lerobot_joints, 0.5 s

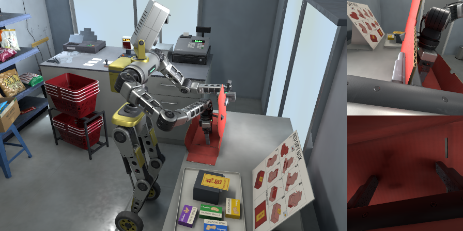R joints 65 23 -82 91 58 -83 62, 475 -62 876, 18 1 -98, 8 -100 0, 109. L joints 36 20 -16 67 115 -82 -90, 523 91 1023, 4 -100 0, -99 -4 -16, 3. Torso joints 460. Base. Camera 683 -1457 1801, -25 83 -49, 96 30 1
{"right_j1.pos": 65.0, "right_j2.pos": 23.2, "right_j3.pos": -81.9, "right_j4.pos": 90.8, "right_j5.pos": 57.9, "right_j6.pos": -83.3, "right_j7.pos": 62.3, "right_grip.pos": 99, "left_j1.pos": 35.7, "left_j2.pos": 20.3, "left_j3.pos": -16.1, "left_j4.pos": 67.3, "left_j5.pos": 114.6, "left_j6.pos": -81.7, "left_j7.pos": -90.2, "left_grip.pos": 2, "t1.pos": 459.8, "forward.pos": 0.0, "left.pos": 0.0, "turn_left.pos": 0.0}

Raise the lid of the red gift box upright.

{"right_j1.pos": 65.3, "right_j2.pos": 25.1, "right_j3.pos": -81.4, "right_j4.pos": 94.1, "right_j5.pos": 58.7, "right_j6.pos": -84.3, "right_j7.pos": 62.2, "right_grip.pos": 72, "left_j1.pos": 35.7, "left_j2.pos": 20.2, "left_j3.pos": -16.0, "left_j4.pos": 67.3, "left_j5.pos": 114.6, "left_j6.pos": -81.5, "left_j7.pos": -90.2, "left_grip.pos": 0, "t1.pos": 459.1, "forward.pos": 0.0, "left.pos": 0.0, "turn_left.pos": 0.0}
